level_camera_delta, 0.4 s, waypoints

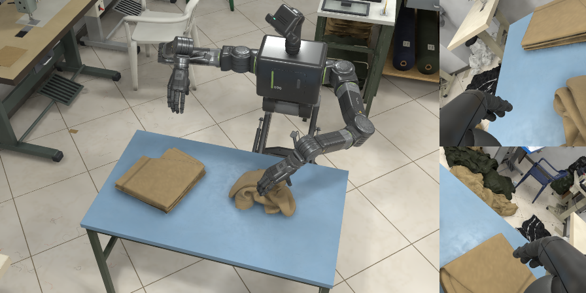R -156 1243 1543, 0 100 0, -19 0 -98, 96, tips 15 -12 123, 21 106 124, 4 106 125, -13 107 122, -28 104 102. L 195 1382 1209, 0 100 0, 98 0 21, 96, tips 15 12 123, 21 -106 124, 4 -106 125, -13 -107 122, -28 -104 102. Base. Camera 1565, -1 70 72, 100 1 0

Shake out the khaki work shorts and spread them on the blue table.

R500500500500500500500 L500515500499500500500t500495501i500504501m500504500r500505500l500503502 B500500500
